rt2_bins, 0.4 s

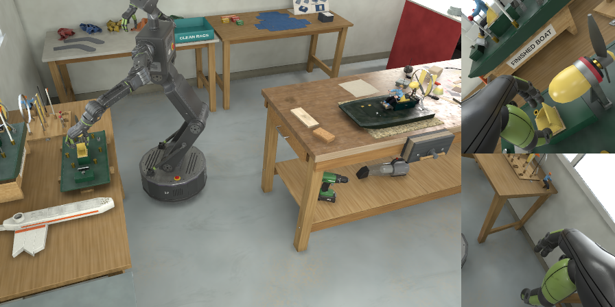R 302 -356 294, 0 1 -100, 58 82 1, 64, tips 15 7 124, 24 86 125, 6 87 126, -10 41 66, -21 39 59. L 207 802 138, 2 0 -100, -92 -39 -2, 42, tips 15 -18 124, 24 -75 125, 6 -76 125, -10 -41 66, -22 -39 60. Base. Camera -663 2154 1231, 8 -78 -62, -99 -10 1

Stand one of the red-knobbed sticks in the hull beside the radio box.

0 128 128 128 128 128 128 83 128 128 128 128 128 128 128 128 128 128 128 128 128 128 128 148 130 190 128 128 128 180 128 127 128 128 129 128 128 129 128 128 129 128 128 128 128 128 128 128
